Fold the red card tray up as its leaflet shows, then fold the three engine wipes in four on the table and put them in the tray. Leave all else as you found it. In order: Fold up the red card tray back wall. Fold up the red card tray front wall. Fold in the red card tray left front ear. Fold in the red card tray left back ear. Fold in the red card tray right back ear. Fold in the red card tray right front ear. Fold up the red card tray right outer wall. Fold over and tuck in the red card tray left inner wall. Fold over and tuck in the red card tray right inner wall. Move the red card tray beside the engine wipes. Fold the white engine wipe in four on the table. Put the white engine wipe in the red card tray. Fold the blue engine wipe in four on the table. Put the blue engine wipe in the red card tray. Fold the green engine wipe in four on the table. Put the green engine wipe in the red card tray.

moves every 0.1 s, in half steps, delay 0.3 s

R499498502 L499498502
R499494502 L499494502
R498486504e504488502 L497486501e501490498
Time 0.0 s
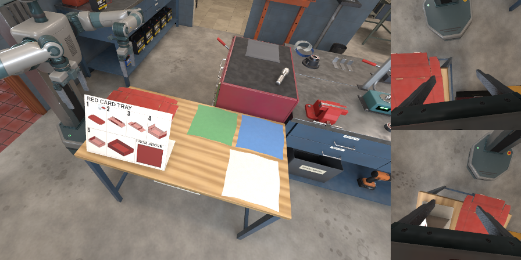C551 R364669431500600500515500599128e294616385 L401691530500600500515500599128e404635614

R496472503e502474501 L497474501e501478498
R496458503e502460501 L496460503e501462498
R496446503e504452502 L498446504e501454498
R499440502e504448502 L498440504e501448498
R499440502e505446503 L499440502e501448498
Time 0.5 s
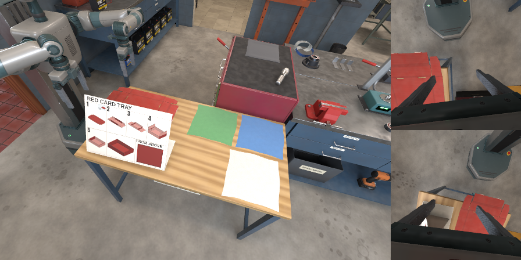C551 R364666431500600500515500599128e294613385 L401688530500600500515500599128e404632614

R499442502e504446502 L499444502e501448498
R496446503e504448502 L499446502e501450498
R496448503e504450500 L499450502e501452498
R498448504e504448500 L496448503e501452498
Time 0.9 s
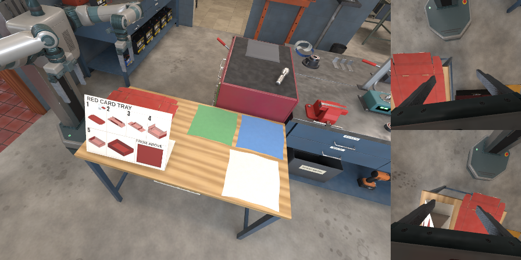C551 R364657431500600500515500599128e294604385 L401678530500600500515500599128e404622614

R499446502e504446500 L496446503e501450498
R499442502e504444502 L496442503e501446498
R497444501e504446502 L499446502e501448498
R496446503e504448502 L499448502e501450498
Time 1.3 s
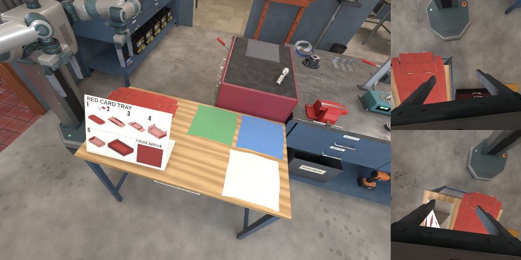C551 R364648431500600500515500599128e295595385 L401669530500600500515500599128e404613614

R498448504e504450500 L499450502e501454498
R498448504e504448500 L499448502e501452498
R499444502e504444502 L498442504e501448498
R499444502e502446501 L496444503e501448498
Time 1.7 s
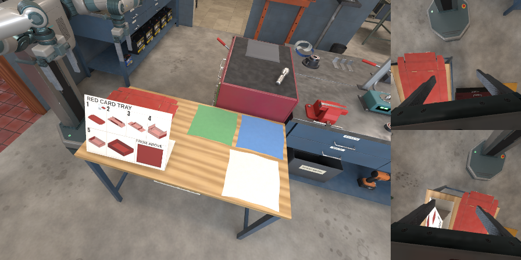C551 R364638431500600500515500599128e295586385 L401660530500600500515500599128e404604614

R496446503e504448502 L496446503e501450498
R496454503e504452500 L497454501e501456498
R498464504e503458499 L499466502e503464499
Re503472499 L499480502
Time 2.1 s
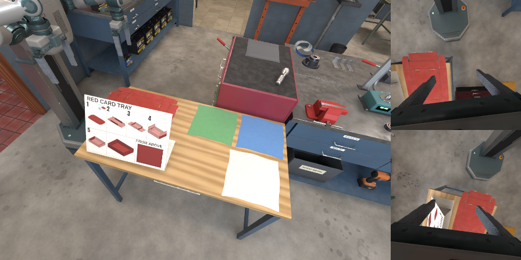C551 R364629431500600500515500599128e294577385 L401651530500600500515500599128e404595614

hold
hold
hold
R508496464505508494500
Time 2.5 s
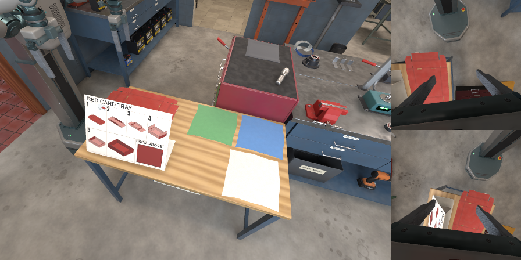C551 R364624431500600500515500599128e295571385 L401646530500600500515500599128e404590614

R518496424510514487500
R524498392515520483500
R526500384515520483500
R528498383513522482500
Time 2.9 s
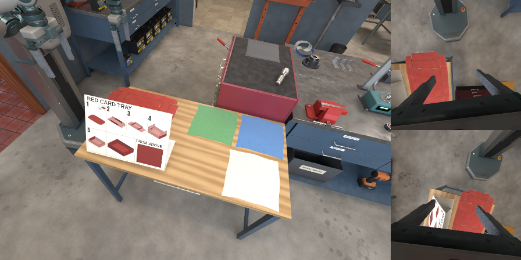C551 R365624428501600502518498598128e291575383 L401646531500600500515500599128e404590614

R529498386513522482500
R529496386513522482500e470536493
R530498384514522480500e476526495
R530496384514522480500
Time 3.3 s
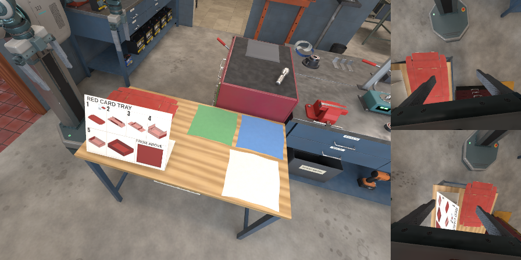C551 R370624408512599511529486595128e283586380 L401646530500600500515500599128e404590614

R528498383514522480500
R529496381513522482500
R531496382513522482500
R531494382511522481500
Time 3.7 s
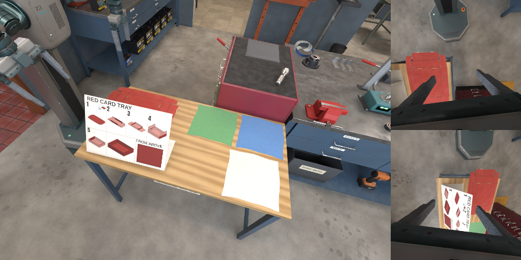C551 R375624388525595518538474589128e279591379 L401646530500600500515500599128e404590615

R530496384511522481500
R531494382512524479500
R530494388513522482500
R520494421509516486500
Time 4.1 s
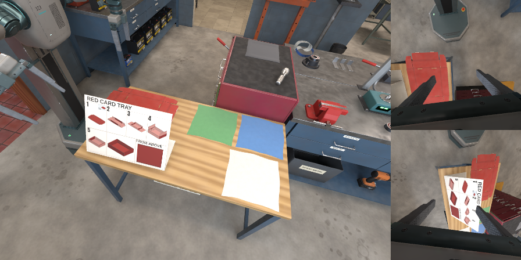C551 R380625367537590522546462580128e280592379 L401646530500600500515500599128e404590615

R510496460
hold
hold
hold
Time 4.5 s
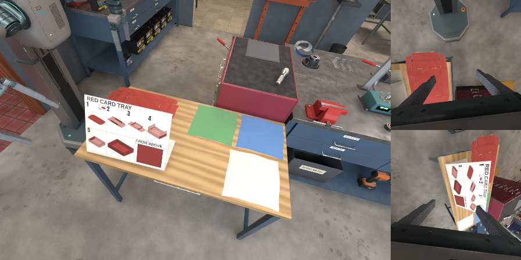C551 R385625350547585525550451572128e284590379 L401646530500600500515500599128e404590615

hold
hold
R498496504
R497494505
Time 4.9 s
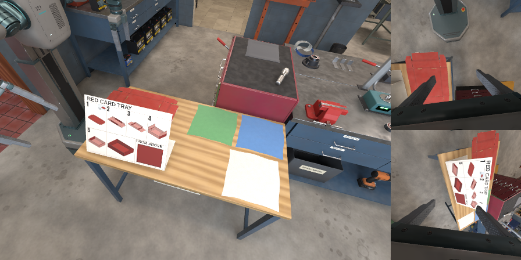C551 R385624349548584524550451571128e284590379 L401646530500600500515500599128e404590615

R497492507
hold
hold
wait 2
B503497491
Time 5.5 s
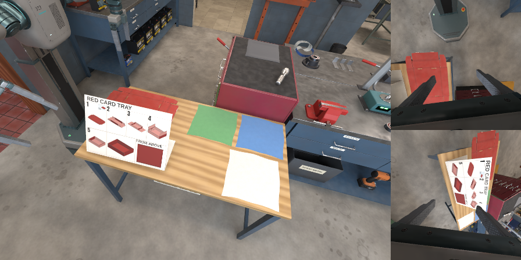C551 R385624350548584524550451571128e284590379 L401646530500600500515500599128e404590615

B507493476
B512487458
L498500495 B515483445
B518480438
B518480438
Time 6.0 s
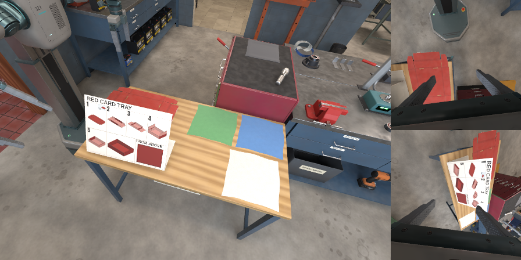C551 R377623343549584521554452569128e275590376 L401645523500600500520500598128e410590602

B516482443
B512486455
B508491471
hold
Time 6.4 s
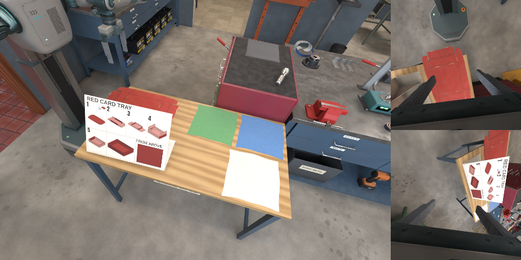C551 R344625316552584512565451558128e250590368 L401646489500600501537500593128e423590567

hold
hold
hold
hold
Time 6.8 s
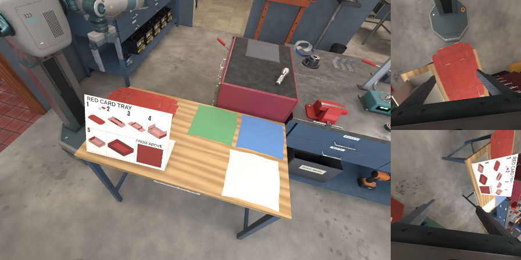C551 R330624309553584509569451553128e242590367 L398646477500600501543499590128e426590557

hold
hold
hold
R509502546496496503500 L518514533493498501495
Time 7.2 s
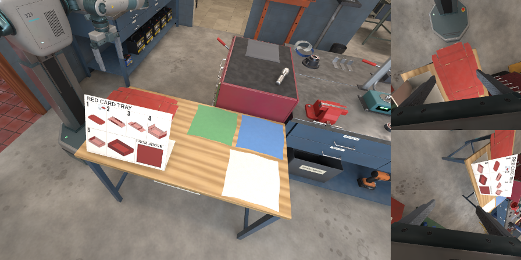C551 R330624309553584508569451554128e242590367 L398646477500600500543500590128e426590557

R517512585493490506496 L536530559487496505491
R525518616492486507500 L552544582481494507500
R527516625492486507500 L558546589481494507495
R527516625492486507500 L556546588481494507500
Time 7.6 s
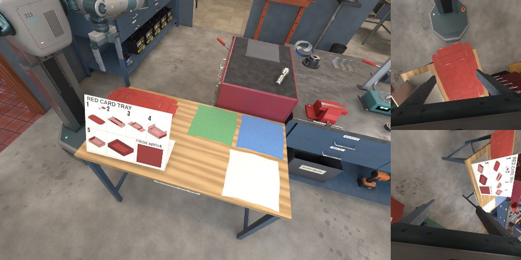C551 R331625312552585508569452555126e240592368 L400647479500600499543501590119e427593564

R526520623492486507496 L556546584481494507496
R526522623494484508500 L554546583481494507500
R526520623495484506500 L558546585481494507495
R527518625495484506500 L557546586481494507500
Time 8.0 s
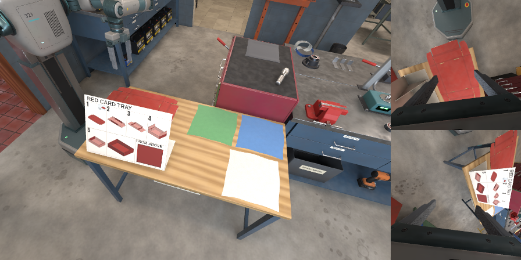C551 R336628333548588507566459563120e234597369 L410655494495599487539514591110e428603588

R527518625494484508496 L557546586481494507495e462538623
R527518625492484507500 L557550582480492506500e456534616
R527518625492484507500e527470495 L555558575480492506493
R526520623492484507500 L552572553479492508500
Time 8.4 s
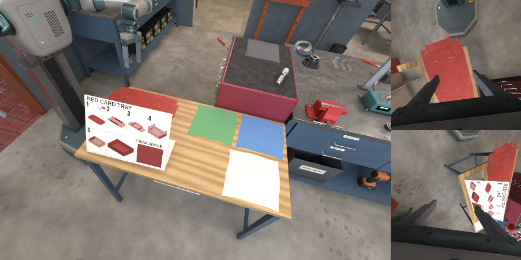C551 R341632353543590507562465570116e234598369 L420663508492597476535526590100e423611611

R526518623494486508496 L549586532476492509494
R526520623494486508500 L546598511474492508500
R526520623494484508500 L539598501476492509500
R527522621494484508500e570444493 L526568497482494505500
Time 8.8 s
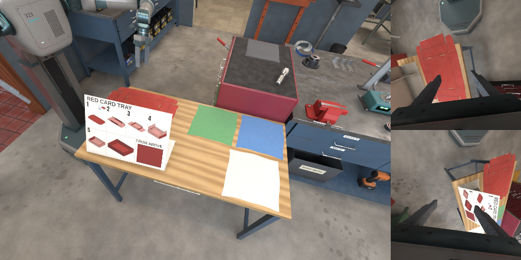C551 R346635374538592505557472577112e239593368 L429674519489592463530538587087e416618627

R528524619494484508495e581436496 L512534499
R533530617495486506500e593432500
R538538611495486506496
R544548605495486506500
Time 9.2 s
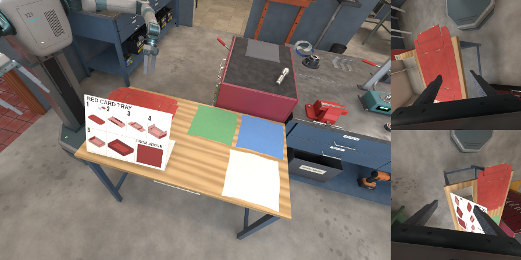C551 R351639395533594504552478583107e250584367 L436689519486586452524551583087e413626631

R548556600495486506496
R551558599493488506500e644456519 L500498500
R551558599493488506495e651462527
R551558599493488506500e656470536
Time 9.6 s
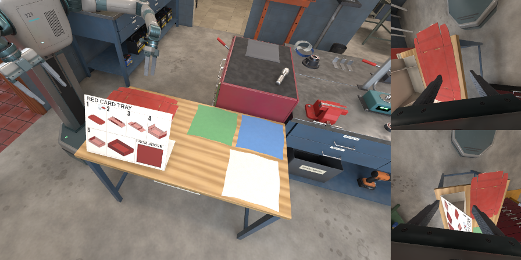C551 R358646413528596503546484588099e270574367 L436689519486586451524551583087e412626631

R552558597496488505496e654482544
R552560597496486505500e654492553
R551558595495488506496
R550558596493488506500
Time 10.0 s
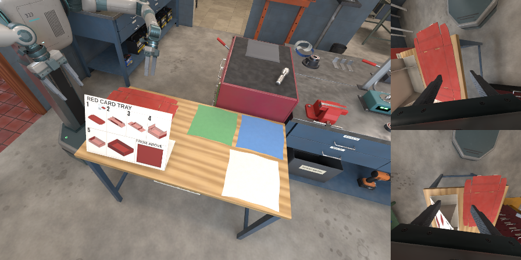C551 R367656430524597500540490591090e296567373 L436689519486586451524551583087e412626631

R550558596493488506496
R550560596494488504500e635524579
R552562591496488505500e625530583
R556568577496488505500
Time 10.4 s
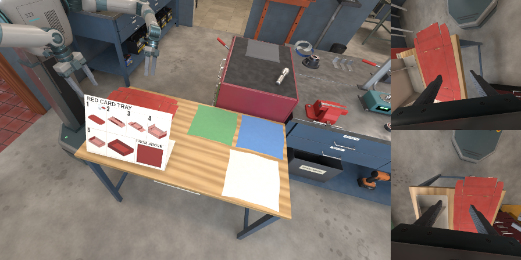C551 R377667446520598498533495594082e323568385 L436689519486586451524551583087e412626631

R561578562
R565588540497494501500
R570594520500498500497
R572596507501498498497e549578532
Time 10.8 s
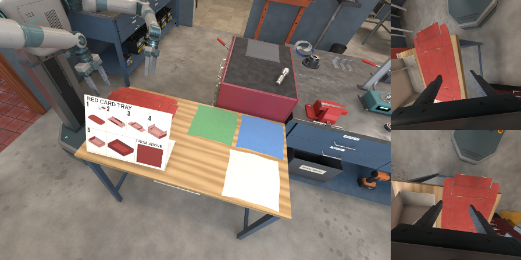C551 R386678461517599495527500596082e343574398 L436689519486586451524551583087e412626631

R568592501e540574528
R547564500
R523534498
hold
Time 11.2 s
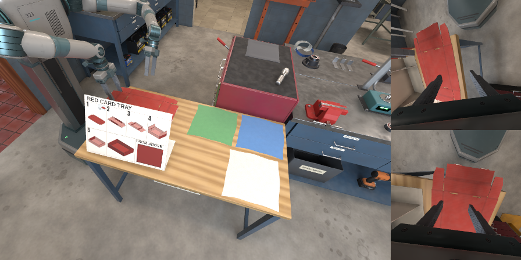C551 R399695466515599495525501597079e353587405 L436689519486586451524551583087e412626631

hold
hold
hold
hold
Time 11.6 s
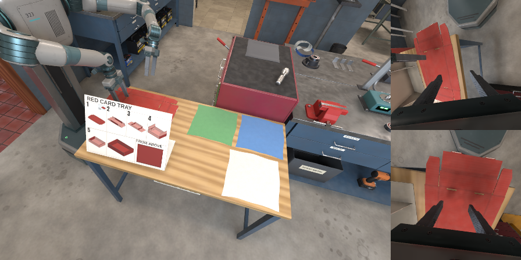C551 R403701466516599495525500597079e355591406 L436689519486586451524551583087e412626631

hold
R497498496 L495496497
R496498494
hold
hold
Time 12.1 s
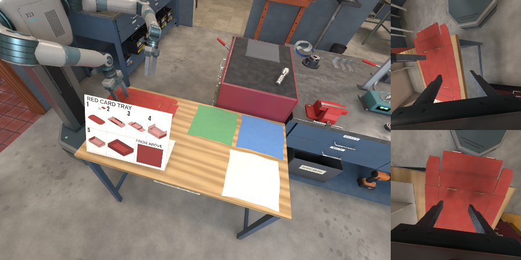C551 R404701465517599496525500597079e354591406 L436689519486586451524551583087e412626631

hold
R500502500 L498498499500500500497
R509520500 L501506498
R522540501 L504516495497498501500
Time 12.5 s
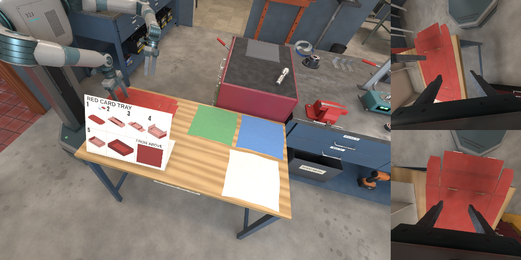C551 R403701465517599496525500597079e354591406 L436689519486586451524551583087e412626631

R530556501500502500500 L507522494495498502500
R532558502 L507524494493498501500
R522544501 L507524494493498501500
R509528500 L506524496495498502496
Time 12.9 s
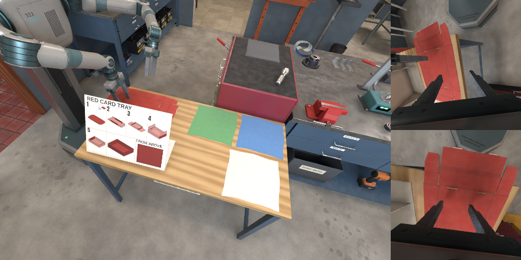C551 R407707465516599495525500597079e356595407 L436692519486585450523552582084e412628631

R500516500 L507522494495498502500
R498512499 L507522494495498502500
L504516495
hold
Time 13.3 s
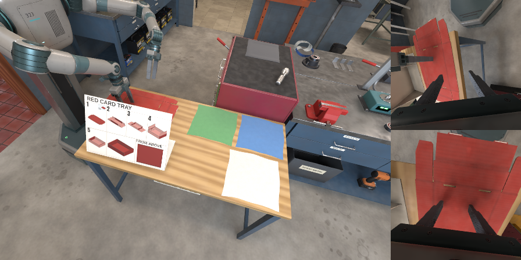C551 R410713465516599495526500597079e358601409 L438696518485583446522556580080e412630631

hold
hold
hold
R497504501
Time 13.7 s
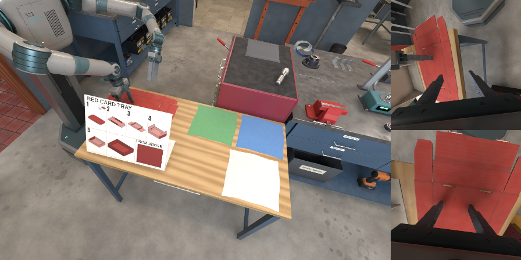C551 R410714465516599495526500597079e358601409 L439698517485582445521557579080e411632630

R496504503
R488506512
R479506526
R470506537
R465506541500500500500
R463506540e514504522
R464506538
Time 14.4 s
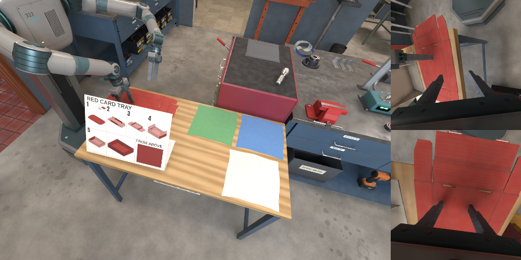C551 R408714467517598495526500597079e359601411 L439698517485582445521557579080e411632630

R464506538
R464506538
R464506538
R465506537
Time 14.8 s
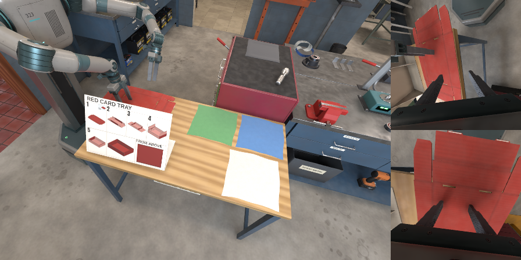C551 R403714474517598495526500597079e361601414 L439698517485582445521557579080e411632630

R474506527
hold
hold
L498498499
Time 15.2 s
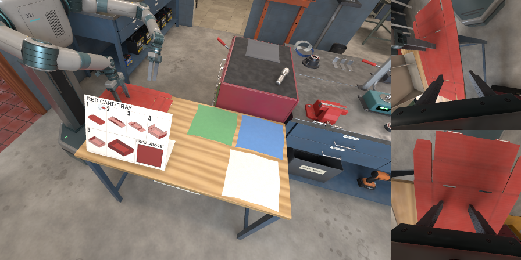C551 R399714480517598495526500597079e362602417 L439698517485582445521557579080e411632630

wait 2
R493508501 L486516493e501506494
R493510501 L475534488e500514491
L465548481e499522488
L466550479498500499500e500524487
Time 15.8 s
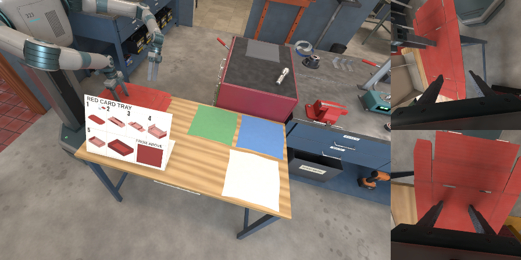C551 R398714481517598495526500597079e363602417 L439698517485582445521557579080e411632630

L472552471
L479548466
L487530463
L490510469
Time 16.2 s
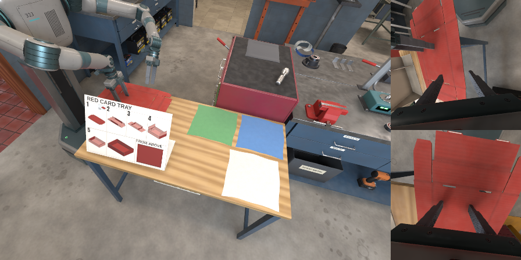C551 R398714481517598495526500597079e363602417 L434707514485582445521557579080e411636628

L492490479
L495476487
L495466491
L496462489
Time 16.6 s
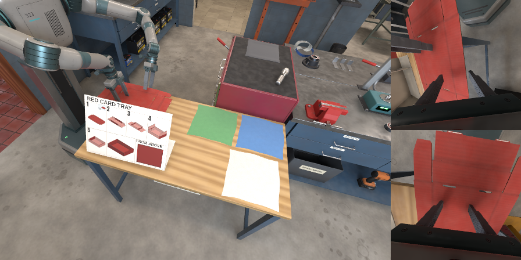C551 R398714481517598495526500597079e363602417 L432712509485582444521558579080e412639624

L494460484
L492460479
L491462472
L489464466
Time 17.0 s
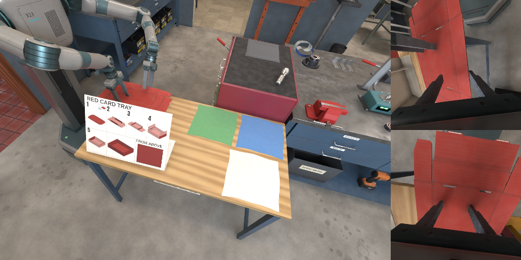C551 R398714481517598495526500596079e363601417 L431707508486582445521557579081e413637624

L487468463
L487472463
L486480465
L488484465
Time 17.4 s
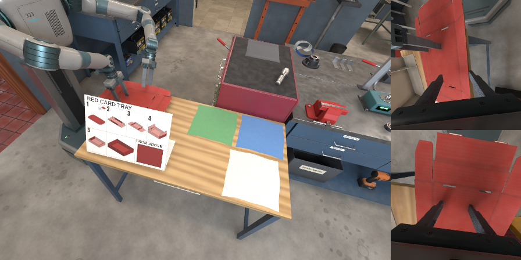C551 R398714481517598495527500596079e362602417 L431702505486583445521556580081e415635621

L488488465
L487492467
L489496473
L491500478
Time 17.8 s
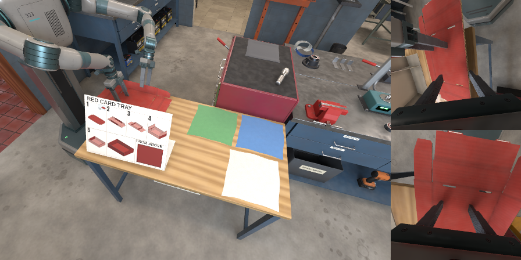C551 R398714481517598495527500596079e363602417 L429699500486583445521556580081e417635618

hold
L495502491
L498500504
L500502513
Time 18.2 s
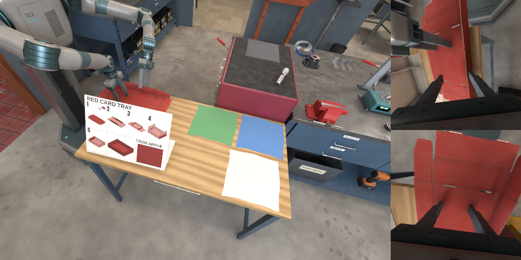C551 R398714481517598495527500596079e363602417 L428698496486583445521556580080e417636615

L503504526
L504508529e491496524
L503506521
L501502512
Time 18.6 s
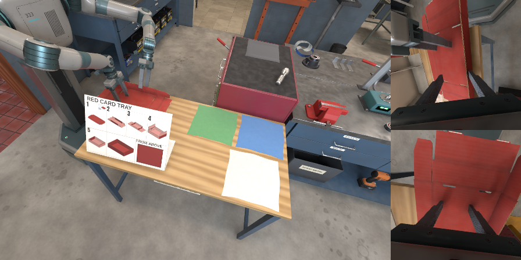C551 R398714481517598495527500596079e363602417 L429698498486582445521557580080e417636617

hold
hold
hold
L501504507
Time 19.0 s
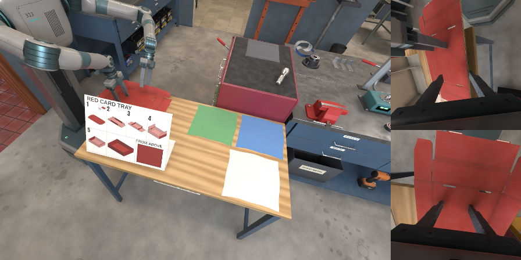C551 R398714481517598495527500596079e363602417 L430700501485582444521557579080e416635620

L503510517
L504520524
L504522524
L501518516
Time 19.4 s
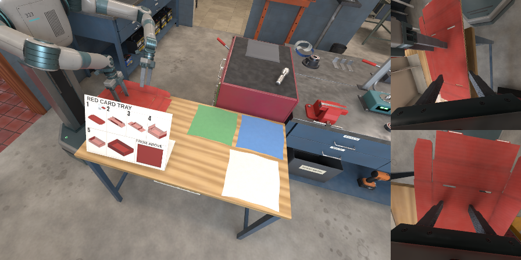C551 R398714481517598495527500596079e363602417 L430700502485582444521557579080e415635621

L500510509
hold
hold
hold
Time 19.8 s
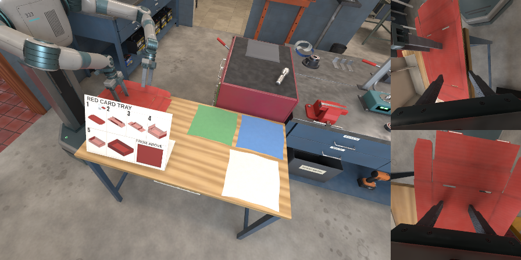C551 R398714481517598495527500596079e363602417 L431704506485582444521558579080e414636623

L495484487
L492472474
L487466461
L486472456
L485482451
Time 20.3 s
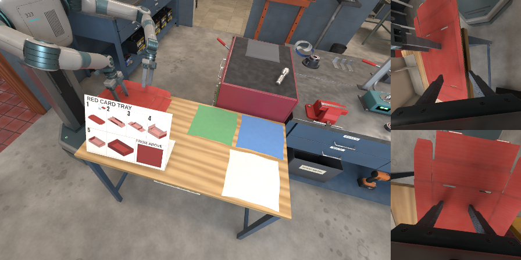C551 R398714481517598495527500596079e363602417 L431703505485582444521558579080e414636622

L484492448
L484502448
L485510451
L488516459
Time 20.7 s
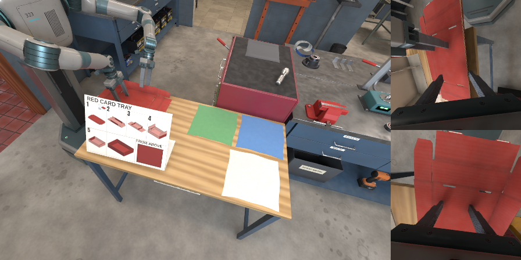C551 R398714481517598495527500596079e363602417 L429699498486582445521557579080e417635616

L490518469
L491516476
L494514484
L496510489
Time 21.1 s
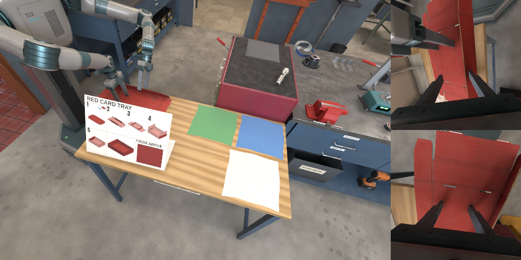C551 R398714481517598495527500596079e363602417 L427700491486582445521557580080e418637611

L496506494
L498496504
L502488514
L506482529e496484527
